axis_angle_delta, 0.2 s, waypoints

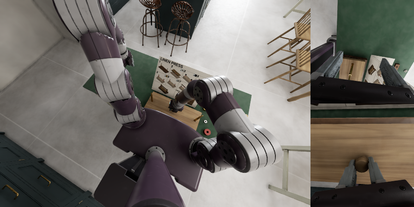R 275 14 86, 0 6 -100, 19 -98 -6, 31. L 306 384 309, 0 0 -100, 100 1 0, 92. Base. Camera -7 27 854, 32 16 -93, 45 -89 0

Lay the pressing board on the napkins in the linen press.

right position: -0.1 0.0 0.5; rotation: -0.99 0.07 0.15 1.1; gripper: 2.1
left position: 0.0 0.0 0.0; rotation: -0.72 -0.70 -0.02 0.2
base: 0.0 0.0 0.0
